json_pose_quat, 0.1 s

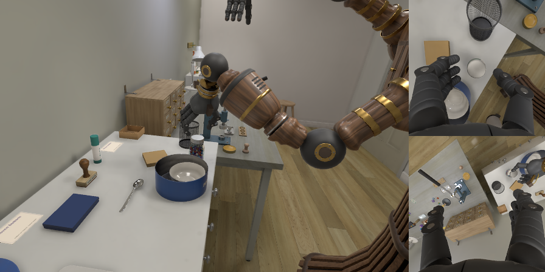R 666 27 1347, 0 0 -100, 0 100 0, 126, tips 0 -75 145, 23 74 147, 0 74 147, -23 74 147. L 669 283 989, 32 -27 -91, -64 -77 0, 64, tips 0 41 145, 23 -40 147, 0 -40 147, -23 -40 147. Camera 299 904 1274, 44 -80 -40, -86 -51 7
{"right": {"position": [0.666, 0.027, 1.347], "rotation": [0.001, 0.000, -1.000, 0.000], "gripper": 0.126, "thumb": [0.000, -0.075, 0.145], "index": [0.023, 0.074, 0.147], "middle": [0.000, 0.074, 0.147], "ring": [-0.023, 0.074, 0.147]}, "left": {"position": [0.669, 0.283, 0.989], "rotation": [0.073, 0.917, -0.334, 0.203], "gripper": 0.064, "thumb": [0.000, 0.041, 0.145], "index": [0.023, -0.040, 0.147], "middle": [0.000, -0.040, 0.147], "ring": [-0.023, -0.040, 0.147]}}

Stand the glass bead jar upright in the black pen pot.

{"right": {"position": [0.666, 0.025, 1.347], "rotation": [0.000, 0.000, -1.000, 0.000]}, "left": {"rotation": [0.073, 0.918, -0.334, 0.203], "middle": [0.000, -0.040, 0.146], "ring": [-0.023, -0.040, 0.146]}}
